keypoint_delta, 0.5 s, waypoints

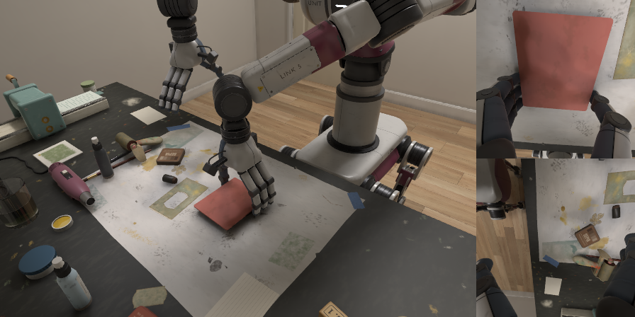R -136 354 803, 3 100 4, -59 5 -80, 126, tips 0 -102 125, 23 102 129, 0 101 129, -23 102 129. L -26 495 565, 3 100 -2, -71 3 71, 105, tips 0 62 146, 23 -60 147, 0 -60 147, -23 -60 147. Camera 516, -4 58 81, 100 7 0

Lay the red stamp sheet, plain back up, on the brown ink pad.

R500500500t500500500i500501499m500501499r500501500 L502482500487501514513500487t500510500i500490500m500490500r500490500
